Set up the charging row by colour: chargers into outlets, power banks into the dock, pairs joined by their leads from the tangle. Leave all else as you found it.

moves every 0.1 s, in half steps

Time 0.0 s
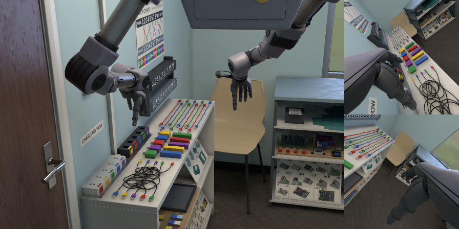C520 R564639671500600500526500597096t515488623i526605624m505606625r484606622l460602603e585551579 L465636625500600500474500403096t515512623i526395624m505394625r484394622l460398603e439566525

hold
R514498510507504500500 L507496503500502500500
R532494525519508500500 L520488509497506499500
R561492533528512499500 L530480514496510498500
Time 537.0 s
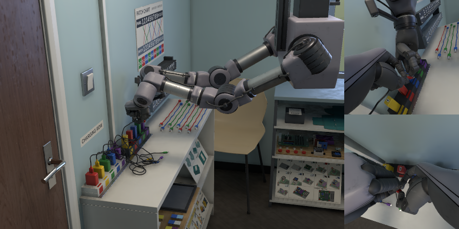C520 R465661681534560428431568524000t516536608i522557609m505545564r488542557l472539553e548618702 L461656678503595530552525418000t519461624i521450619m505465576r489467567l474468561e549620630

Ri500497499
Rt500501500i500499500
Rt500499500i500501500
hold
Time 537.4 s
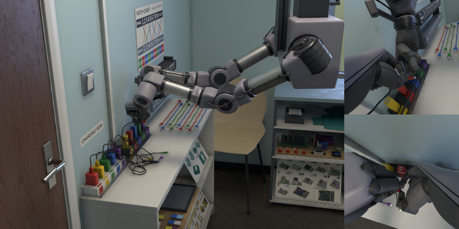C520 R465661680534560428431568524000t516536608i522558610m505545564r488542557l472539553e548618702 L461656678502595530552525418000t522456622i521451619m505465576r489467567l474468561e549620630

Rt500498500i500500499 Lt499501501i499510495
Rt500498500i500501499 Lt499501501i499510495
Rt500496500i500503499
Rt500495500i500505499m500499503r500499502l500499502
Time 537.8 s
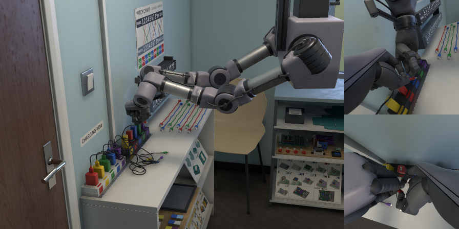C520 R465661680534560428431568524004t516534608i522560609m505545564r488542557l472539553e548618702 L461656678503595530552525418000t521463625i521453618m505465576r489467567l474468561e549620630

Rm500499506r500499505l500499504
Rt500498501m500499507r500499506l500499505
Rt500499501i500500501m500500506r500499505l500499504
Rr500499504
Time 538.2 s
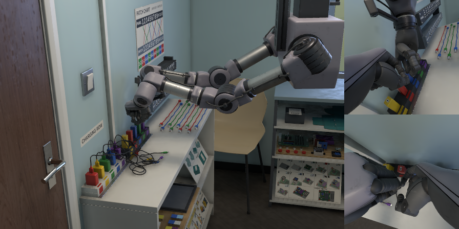C520 R465661680534560428431568524009t516530608i522564609m505543572r489540564l473538558e548618702 L461656678503595530552525418000t521463625i521453618m505465576r489467567l474468561e549620630

Rr500500502l500500502
R500500504m500500501
R502500511
R506500520
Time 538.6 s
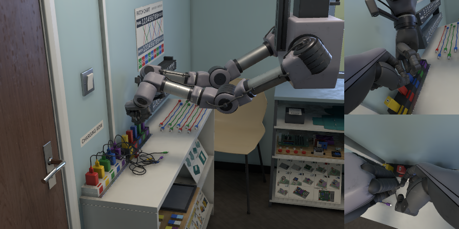C520 R465661681534560428431568524009t516529609i522563610m505543574r489540566l473538560e548618702 L461656678502595530552525418000t521463625i521453618m505465576r489467567l474468561e549620630

R506498529
R508492542
R506486551
R505490537
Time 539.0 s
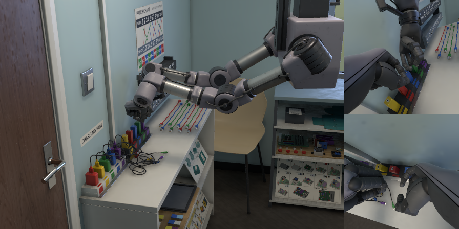C520 R466660688534560428430568524009t516529609i522563610m505543574r489540566l473538560e549620707 L461656678503595530552525418000t521463625i521453618m505465576r489467567l474468561e549620630

hold
hold
R499500498
hold
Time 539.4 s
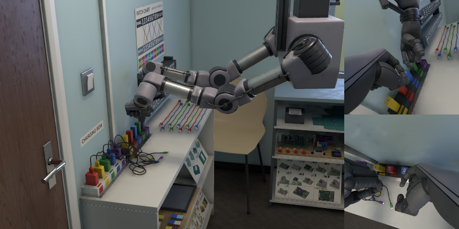C520 R467659691534560428431568524009t516529609i522563610m505543574r489540566l473538560e549620708 L461656678503595530552525418000t521463625i521453618m505465576r489467567l474468561e549620630

L502498496
L510496475503494498500
L520494449507486496500
L536492430508482495500
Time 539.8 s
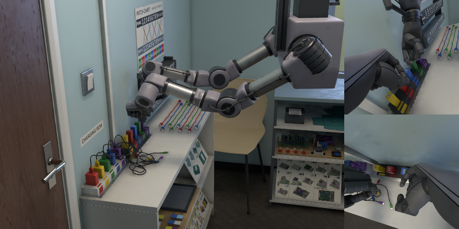C520 R467659691534560428431568524009t516529609i522563610m505543574r489540566l473538560e549620708 L463655673502594533556526422000t521463625i521453618m505465576r489467567l474468561e552626628

L550490421508480495500
L559490421507482496500
L563492423506482494500
L565496424504482495500
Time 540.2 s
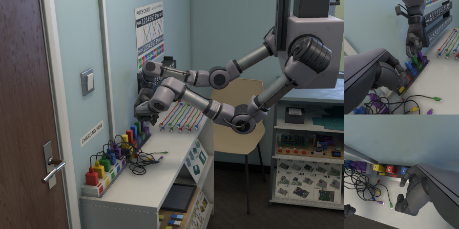C520 R467659691534560428431568524009t516529609i522563610m505543574r489540566l473538560e549620708 L473653658500593537566528430000t521463625i521453618m505465576r489467567l474468561e565641622

L569500426504482495500
L570502428501482494500
L572506431501484494500
L572510431502484496500
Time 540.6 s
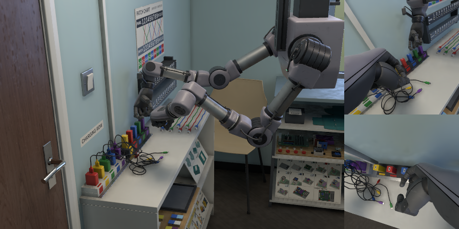C520 R467659691534560428431568524009t516529609i522563610m505543574r489540566l473538560e549620708 L489653641497592539577527442000t521463625i521453618m505465576r489467567l474468561e579652615

L570514435502484496500
L560512448502486496500
L548508463501490497500
L528502480
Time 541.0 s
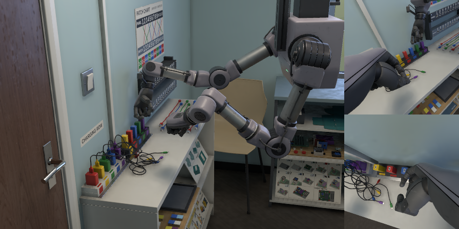C520 R467659691534560428431568524009t516529609i522563610m505543574r489540566l473538560e549620708 L502656630495592540583526451000t521463625i521453618m505465576r489467567l474468561e593658606

hold
hold
hold
hold
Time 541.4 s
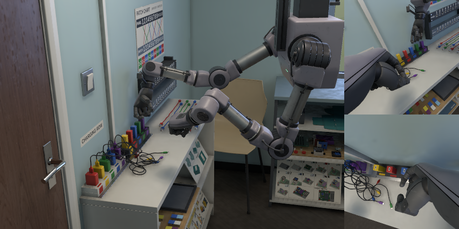C520 R467659691534560428431568524009t516529609i522563610m505543574r489540566l473538560e549620708 L503655629495592540583526451000t521463625i521453618m505465576r489467567l474468561e594658605

hold
Lt500509500i502482507m500498512
Li502481507m500493516
Lm500492516
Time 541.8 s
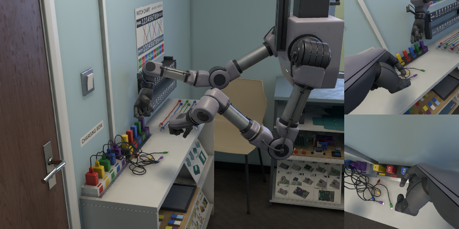C520 R467659691534560428431568524009t516529609i522563610m505543574r489540566l473538560e549620708 L503656629495592540583526451006t521470625i522437624m505461589r489467567l474468561e594658605

Lm500489516
Lm500487515
Lm500489513
Lm500492510
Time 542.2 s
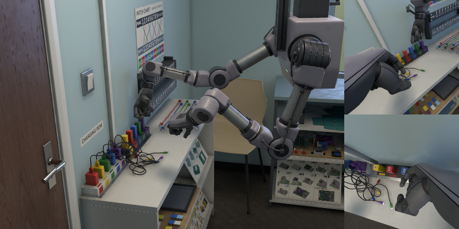C520 R467659691534560428431568524009t516529609i522563610m505543574r489540566l473538560e549620708 L503656629495592540583526451016t521472625i522435625m505447608r489467567l474468561e594658605

Lm500495508
Lm500495507
Lm500495507
Lm500495506
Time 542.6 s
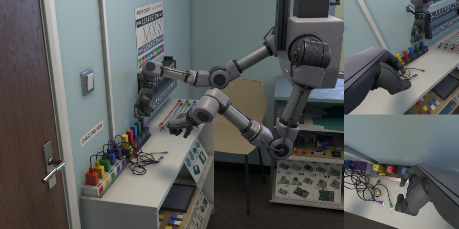C520 R467659691534560428431568524009t516529609i522563610m505543574r489540566l473538560e549620708 L503656629495592540583526451019t521472625i522435625m505441617r489467567l474468561e594658605

Lm500495506
Lm500500505
Lm500496505
hold
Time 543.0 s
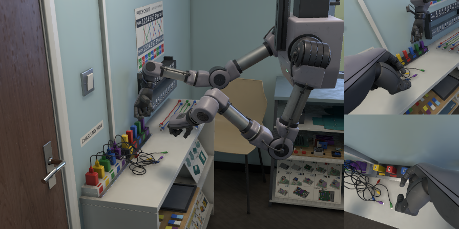C520 R467659691534560428431568524009t516529609i522563610m505543574r489540566l473538560e549620708 L503656629495592540583526451021t521472625i522435625m505436625r489467567l474468561e594658605

hold
hold
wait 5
B500503498
B501512493
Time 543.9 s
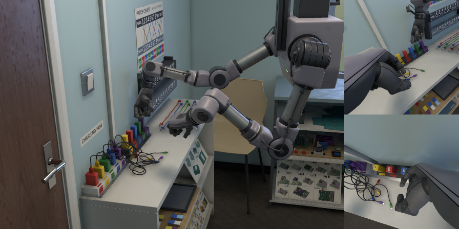C520 R467659692534560428431568524009t516529609i522563610m505543574r489540566l473538560e549620708 L503656629495592540583526451023t521472625i522435625m505434625r489467567l474468561e594658604

B503526487
L499500494 B505539480
B507550474
B508558469
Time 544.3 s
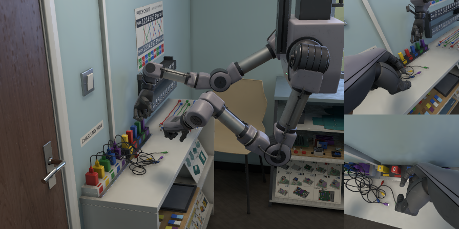C520 R466659684529560426432568529009t516529609i522563610m505543574r489540566l473538560e549620698 L499656620497592540580526446023t521472625i522435625m505434625r489467567l474468561e589658592

B508563467
B508564466
B508562467
B507555471
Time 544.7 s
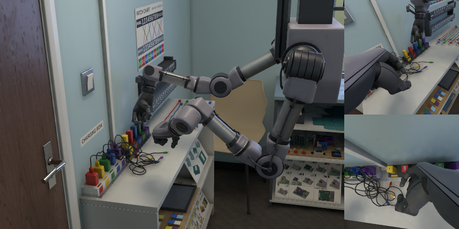C520 R464659673522560423435568535009t516529609i522563610m505543574r489540566l473538560e548620679 L490656606501592540574526438023t521472625i522435625m505434625r489467567l474468561e577658570

B506546475
B505535481
B503522488
B501510495
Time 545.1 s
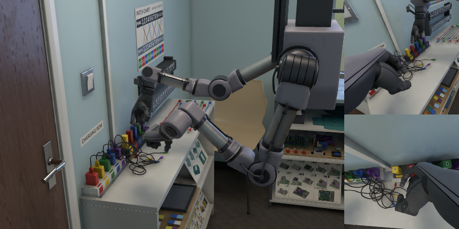C520 R462659668518560422437568538009t516529609i522563610m505543574r489540566l473538560e547620668 L485656599503592540571526434023t521472625i522435625m505434625r489467567l474468561e569658557

hold
hold
hold
hold
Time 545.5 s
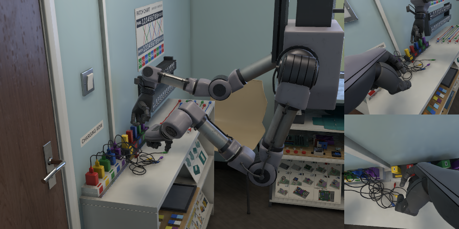C520 R463659669518560422437568538009t516529609i522563610m505543574r489540566l473538560e547620668 L485656600503592540571526434023t521472625i522435625m505434625r489467567l474468561e569658557

hold
hold
hold
R500500493497500502500 L491506496499492494500
R500502486493502507500 L480510491495482489500
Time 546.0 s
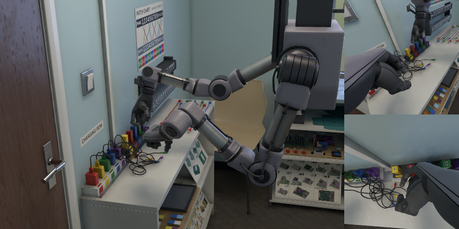C520 R463659668517560422437568538009t516529609i522563610m505543574r489540566l473538560e547621667 L485656600504592540573525436023t521472625i522435625m505434625r489467567l474468561e569658557

R502502480491502508500 L472514489494474487500
R502502477489502509500 L470516486495470484500
R503498475488502510500 L467516485494466483500
R504498472486502511500 L469516484492466484500
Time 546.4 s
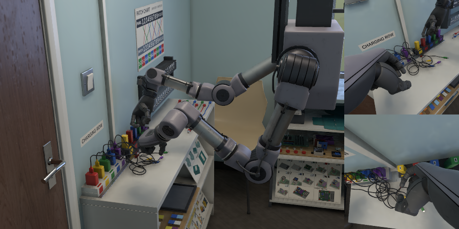C520 R463659663512555417433566534009t516529609i522563610m505543574r489540566l473538560e550626666 L479659597507592538587513452023t521472625i522435625m505434625r489467567l474468561e566657560

R507498470484502512500 L470516486492466484500
R508496471485502514500 L471514488493466485500
R509494469485502514500 L471514488495466484500
R509494469484500512500 L472512489495466484500
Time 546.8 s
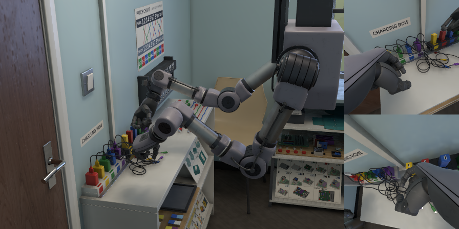C520 R464658657506547412427562528009t516529609i522563610m505543574r489540566l473538560e556633664 L473662594509593536597501474023t521472625i522435625m505434625r489467567l474468561e563655565

R509494469484500512500 L472514489494466483500
R511494469484500512500 L471514492495468484500
R511494469484500512500 L474514493495468484500
R511494469484500512500 L475512494495466484500
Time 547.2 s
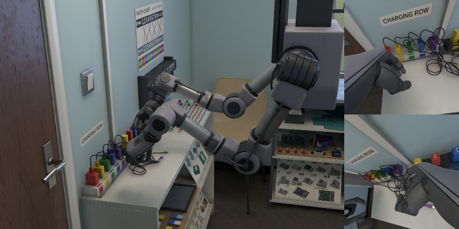C520 R466656650502537407422558521009t516529609i522563610m505543574r489540566l473538560e561639661 L467665592512593535599488498023t521472625i522435625m505434625r489467567l474468561e558653569

R512492466484500512500 L472512496494466483500
R511492469484502512500 L472512496495466484500
R511492469484502512500 L473512495495466484500
R511494469484502512500 L475512497495466484500
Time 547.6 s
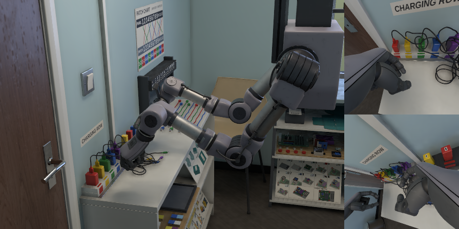C520 R469654643499526403417553516009t516529609i522563610m505543574r489540566l473538560e567644658 L461668591515592535594476524023t521472625i522435625m505434625r489467567l474468561e552649572

R511494469484500512500 L474510500495466484500
R510492470484502512500 L476510499495466484500
R509492473484502512500 L476508496494466487500
R510492475486502511500 L476508496494466487500
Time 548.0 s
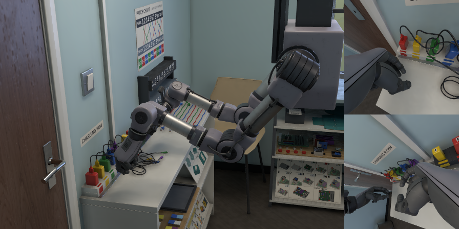C520 R471652637496515401412547511009t516529609i522563610m505543574r489540566l473538560e572648655 L456670590516592536582467547023t521472625i522435625m505434625r489467567l474468561e545644575

R509492478486502509500 L476506496493466488500
R508492483488502507500 L479504492491468489500
R508494486490502506500 L482502495492472491500
R507494489492502505500 L487502494494476494500
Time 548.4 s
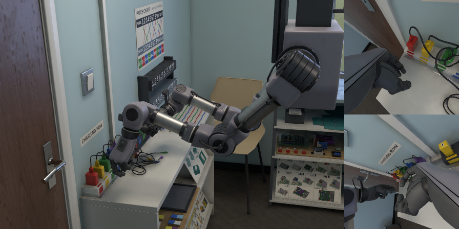C520 R472650633493506400410542509009t516529609i522563610m505543574r489540566l473538560e576650652 L452671589516592535566464566023t521472625i522435625m505434625r489467567l474468561e539639576

R503498493495502503500 L493500497
R501498497 L499500498499496498500
hold
hold
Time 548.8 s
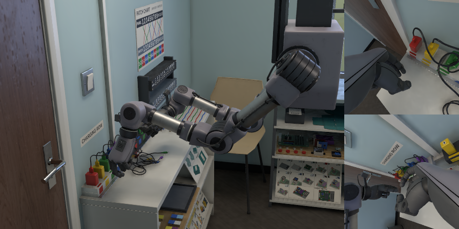C520 R473649632492504400409541509009t516529609i522563610m505543574r489540566l473538560e577650651 L451671589515593534561464571023t521472625i522435625m505434625r489467567l474468561e537637577

hold
hold
B500497501
B501490502
B502480504
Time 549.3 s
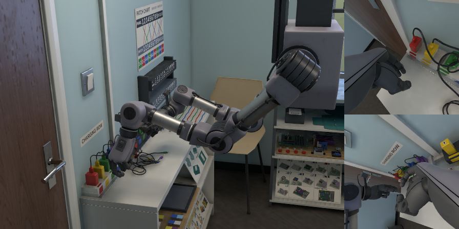C520 R473649632493503400409541508009t516529609i522563610m505543574r489540566l473538560e577650653 L451671589515593534561464571023t521472625i522435625m505434625r489467567l474468561e538638578

B504469505
B505458507
B506450509
B507443511
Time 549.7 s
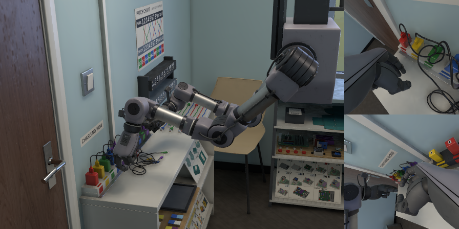C520 R475649646495504400409541506009t516529609i522563610m505543574r489540566l473538560e578650668 L454671602514593535560464572023t521472625i522435625m505434625r489467567l474468561e541638592

B508437512
B508434512
L498500501 B509431513
B509431513
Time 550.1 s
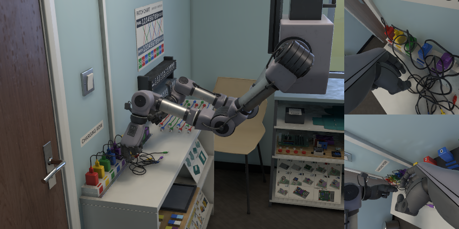C520 R477649665498504400409541504009t516529609i522563610m505543574r489540566l473538560e580650694 L457671621513593535557464574023t521472625i522435625m505434625r489467567l474468561e545637618

B508434512
B508436512
B507441511
B506448510
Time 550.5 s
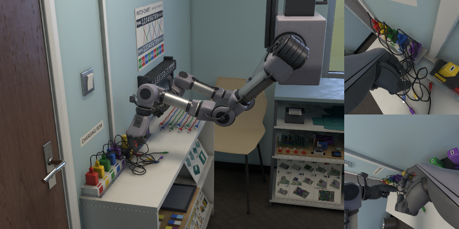C520 R479649691502504400409541500009t516529609i522563610m505543574r489540566l473538560e580650720 L461671646512593536554464576023t521472625i522434625m505434625r489467567l474468561e548637642

B505457508
B504466507
R499500494498500501500 B503475505
B502486502
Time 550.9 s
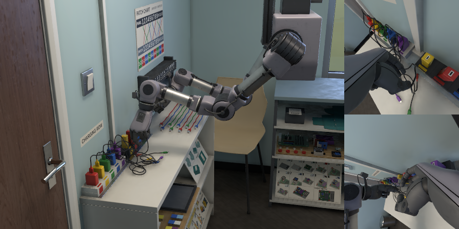C520 R479649704504503400409541498009t516529609i522563610m505543574r489540566l473538560e580650735 L462671659511593536553464577023t521472625i522434625m505434625r489467567l474468561e550637656

hold
hold
hold
R501500502
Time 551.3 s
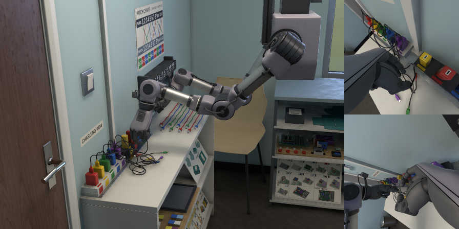C520 R479649704504503400409541498009t516529609i522563610m505543574r489540566l473538560e580650736 L462671659511593536553464577023t521472625i522434625m505434625r489467567l474468561e549637657

hold
hold
hold
L496502498496492500500
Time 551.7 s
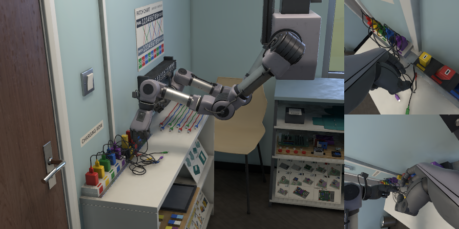C520 R479649705504503400409541498009t516529609i522563610m505543574r489540566l473538560e580650736 L462671659511593536553464577023t521472625i522434625m505434625r489467567l474468561e549637657

R501502502 L490506495491482501500
R502502503 L486506492488474500500
R500502504 L485506491484470501500
L485506491482470502500
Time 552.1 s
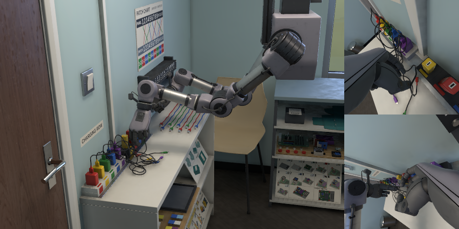C520 R479650705504503400409541498009t516529609i522563610m505543574r489540566l473538560e581651737 L459672657505596529539471588023t521472625i522434625m505434625r489467567l474468561e547634659

R501500502 L485506491482470504500
R501500502 L483510492481472507500
L487520494481474507500
L493538500485482507500
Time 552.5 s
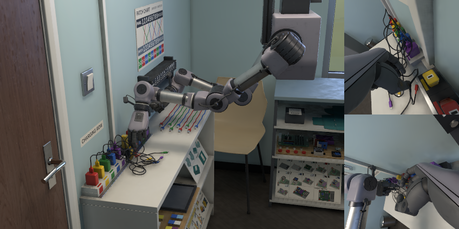C520 R479650705504503400409541498009t516529609i522563610m505543574r489540566l473538560e581651737 L456675655497599516520485597023t521472625i522434625m505434625r489467567l474468561e544630661

L499548503493492504500
L503536501
hold
R500500500
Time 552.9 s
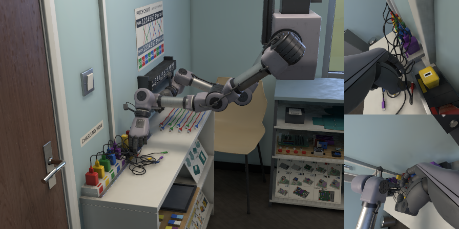C520 R480650705504503400409541498009t516529609i522563610m505543574r489540566l473538560e581651737 L456682655494599513517488598023t521472625i522434625m505434625r489467567l474468561e544630662

hold
hold
hold
hold
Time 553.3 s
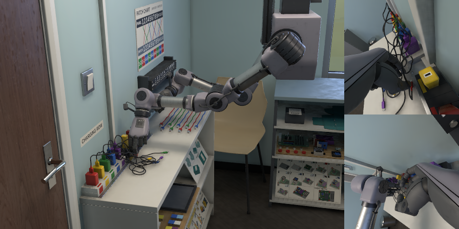C520 R480650705504503400409541498009t516529609i522563610m505543574r489540566l473538560e581651737 L455682655494599513517488598023t521472625i522434625m505434625r489467567l474468561e544630662

hold
hold
hold
L506470499
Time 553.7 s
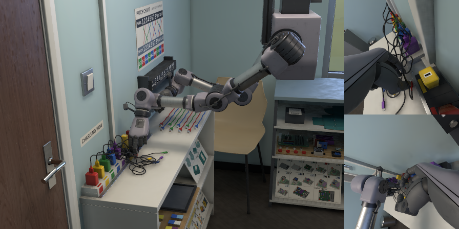C520 R480650705504503400409541498009t516529609i522563610m505543574r489540566l473538560e581651737 L455682655494599513517488598023t521472625i522434625m505434625r489467567l474468561e544630662

L512440497
L515424498
L517426497
L514424496
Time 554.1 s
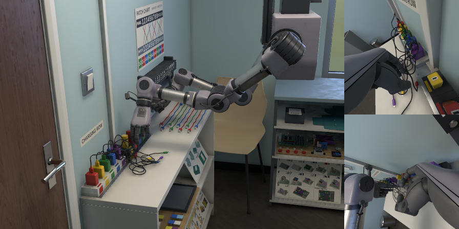C520 R480650706504503400409541498009t516529609i522563610m505543574r489540566l473538560e581651737 L458668655494599513517488598023t521472625i522434625m505434625r489467567l474468561e546631663

L514428496
L508454497
hold
hold
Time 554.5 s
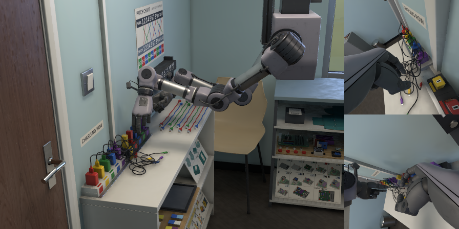C520 R479650705504503400409541498009t516529609i522563610m505543574r489540566l473538560e581651737 L460658654494599513517488598023t521472625i522434625m505434625r489467567l474468561e545630664

hold
hold
hold
L499500498
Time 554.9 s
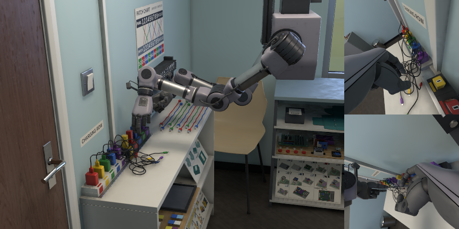C520 R480650705504503400409541498009t516529609i522563610m505543574r489540566l473538560e581651737 L460658654494599513517488598023t521472625i522434625m505434625r489467567l474468561e545630664

hold
hold
hold
B499502497
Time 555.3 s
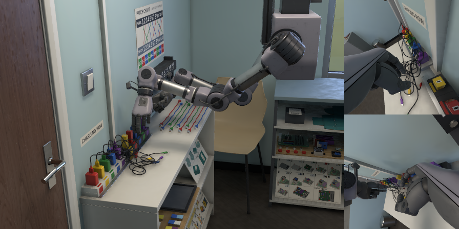C520 R480650705504503400409541498009t516529609i522563610m505543574r489540566l473538560e581651737 L460658654494599513517488598023t521472625i522434625m505434625r489467567l474468561e545630664

B494508489
B488516477
B481524465
B476532453
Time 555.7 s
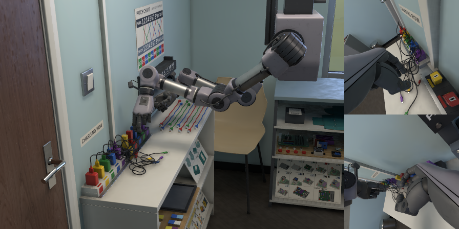C520 R484650708498503400409541503009t516529609i522563610m505543574r489540566l473538560e587651733 L462658657495599513523488597023t521472625i522434625m505434625r489467567l474468561e547630662

B471539444
B467545435
B464550428
B462553423
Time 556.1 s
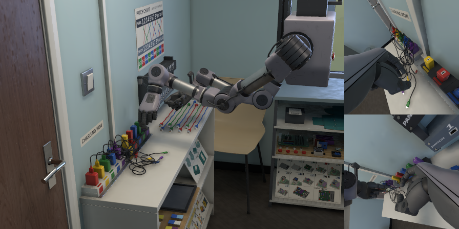C520 R498650712482503402410541517009t516529609i522563610m505543574r489540566l473538560e606651718 L468658665497599514538488592023t521472625i522434625m505434625r489467567l474468561e554630656

B461556420
B461555422
B461555422
B463552425
